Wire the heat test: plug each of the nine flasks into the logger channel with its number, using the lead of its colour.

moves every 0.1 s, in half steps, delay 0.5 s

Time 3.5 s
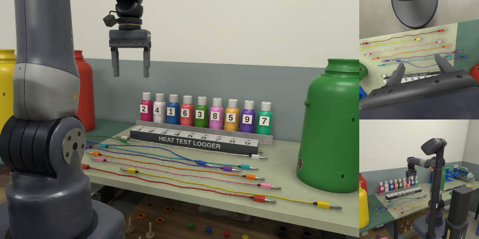C513 R464514457503600495401503517077e442445377

R473552576481460490500
R475558572481460490500
R476564567479462491500
R478570565476464489500
R479578559476466489500
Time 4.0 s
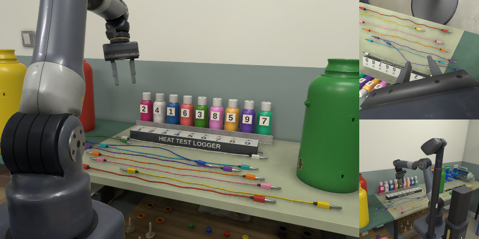C513 R456523480516597482404511474040e442452405

R480582553479468491500
R483584544479470493500
R486584536479474493500
R492578529483482494500
R493570521487488496500
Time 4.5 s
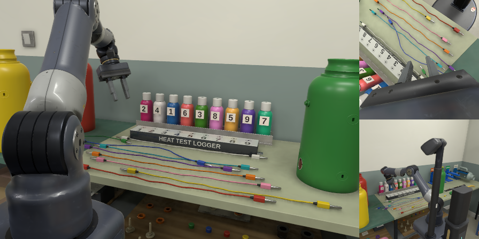C513 R449540500534589470421510440036e435471433

R498556512494494497500
R497544508498496498500
R499528506
R498518502
R500508500
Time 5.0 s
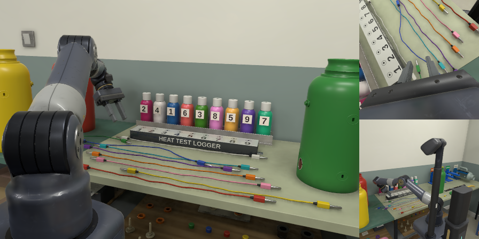C513 R445563511547580463437502422036e428498450

hold
hold
hold
hold
hold
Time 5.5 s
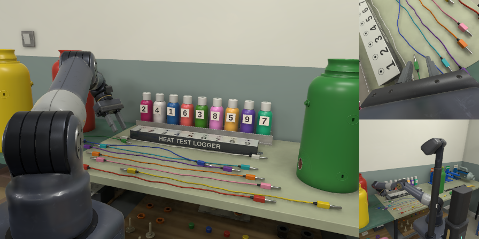C513 R444572514549578463439501421036e426508454

hold
hold
hold
R501496496
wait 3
R504502500500500502500
R506506503
R509516507505500505500
R511522511507500509500
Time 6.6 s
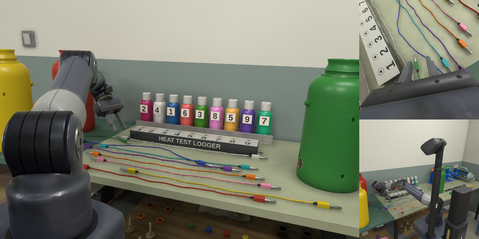C513 R444572514549579463439501421036e426508454

R511516509507500507500
R507508505505500505500
R502502500
R502500498
hold
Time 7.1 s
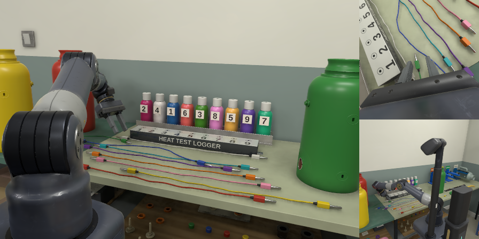C513 R445575515547581464439500421036e427509454

hold
hold
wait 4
R504510503500500500486
R505522507
R505530505
